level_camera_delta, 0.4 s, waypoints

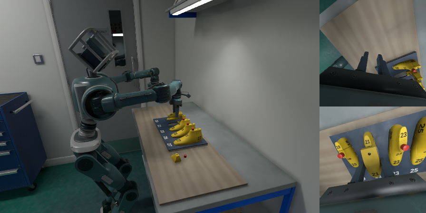R 93 481 1122, -3 100 1, 24 1 -97, 43. L -49 434 1355, 0 100 0, 89 0 -45, 26. Base. Camera 579, -1 35 94, 100 4 0

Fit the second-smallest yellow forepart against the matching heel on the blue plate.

R499510500500500500490 L500500500 B500500500
